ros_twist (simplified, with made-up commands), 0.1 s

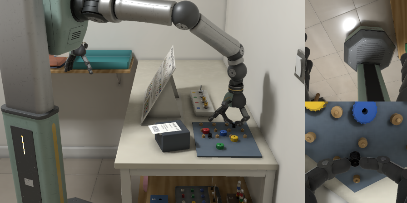R 272 -740 39, 0 0 -100, 17 99 0, 11, tips 0 -17 129, 23 95 135, 0 12 131, -23 97 134. L 454 170 112, 0 0 -100, 0 -100 0, 126, tips 0 76 145, 23 -74 147, 0 -74 147, -23 -74 147. Base. Camera -1171 -1075 721, 83 41 -37, 44 -90 -1

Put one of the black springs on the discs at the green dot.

right_twist: {linear: {x: 0.007, y: -0.002, z: 0.071}, angular: {x: 0.00, y: 0.00, z: 0.00}}
right_gripper: {position: 0.000}
right_thumb: {thumb_x: 0.000, thumb_y: 0.000, thumb_z: 0.000}
right_index: {index_x: 0.000, index_y: 0.000, index_z: 0.000}
right_middle: {middle_x: 0.000, middle_y: 0.000, middle_z: 0.000}
right_ring: {ring_x: 0.000, ring_y: 0.014, ring_z: -0.012}
left_twist: {linear: {x: 0.000, y: 0.000, z: 0.000}, angular: {x: 0.00, y: 0.00, z: 0.00}}
left_gripper: {position: 0.126}
left_thumb: {thumb_x: 0.000, thumb_y: 0.000, thumb_z: 0.000}
left_index: {index_x: 0.000, index_y: 0.000, index_z: 0.000}
left_middle: {middle_x: 0.000, middle_y: 0.000, middle_z: 0.000}
left_ring: {ring_x: 0.000, ring_y: 0.000, ring_z: 0.000}
cmd_vel: {linear: {x: 0.000, y: 0.000}, angular: {z: 0.00}}
